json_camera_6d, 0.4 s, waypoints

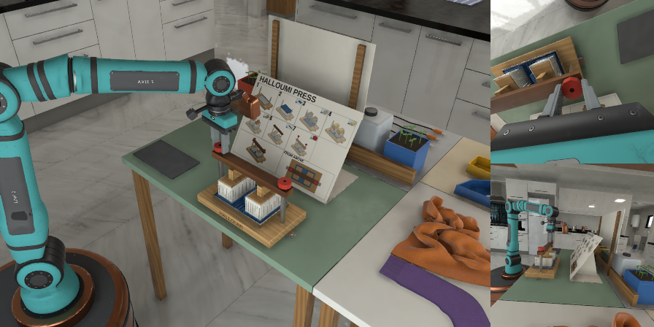R -75 -52 1329, 0 81 58, -66 -44 61, 34. Camera 913, 0 -81 -59
{"arm": {"position": [-0.075, -0.052, 1.329], "rotation": [-0.753, 0.384, -0.535, -0.658, -0.439, 0.611], "gripper": 0.034}}

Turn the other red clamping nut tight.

{"arm": {"position": [-0.075, -0.052, 1.328], "rotation": [-0.934, -0.212, 0.289, 0.358, -0.546, 0.758], "gripper": 0.000}}
